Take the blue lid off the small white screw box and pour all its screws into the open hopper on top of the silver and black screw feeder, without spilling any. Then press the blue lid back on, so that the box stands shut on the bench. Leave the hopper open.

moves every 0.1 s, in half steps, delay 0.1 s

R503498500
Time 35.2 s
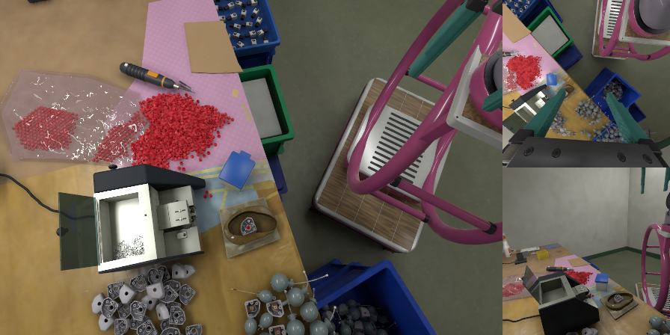C574 R561572298500600500589500455080e632471353

R499506502500508500500
R493518507503518500500
R485536511505532496500
R478550514506548495500
R471560516507558493500
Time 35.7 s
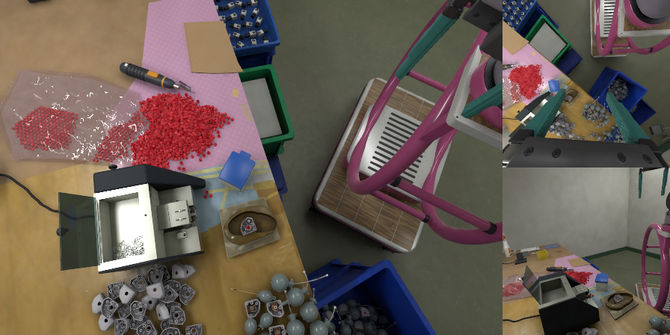C574 R557580300503600503576499435080e630469339

R470564518509562491500
R470566518508562489500
R469566519508564486500
R470566518506564485500
R471566516505562484500
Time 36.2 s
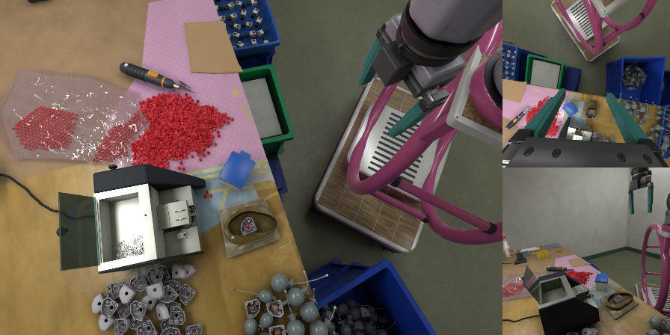C574 R549598304518598505528499404080e616477295

R471566516503562482500
R471566513501562481500
R470564511498562482500
R470562511496562482500
R470562511493562483500e394572493
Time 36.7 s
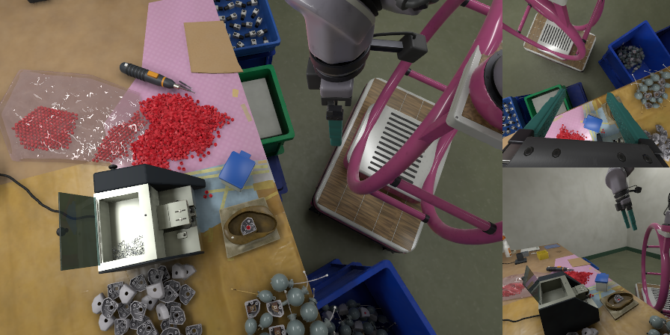C574 R540616307534594490471500404080e587496280

R469562509490562483500e398572505
R467562508487562483500e403572518
R466562510486562485500
R464562509483560485500
R463560507482560487500
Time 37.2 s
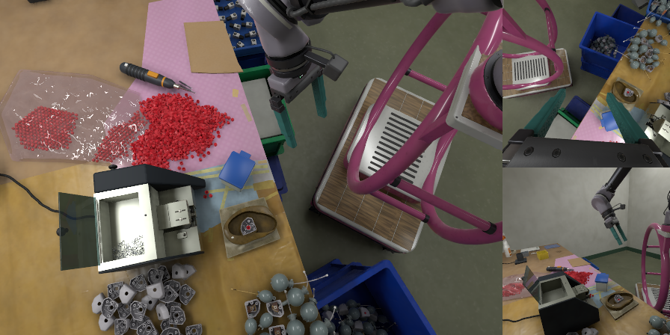C574 R530634310534585460424500435080e562515285

R463560507480562490500
R463560507479562492500
R459560509477562494500e439570550
R456558510476560495500e445572549
R457558511476562500500
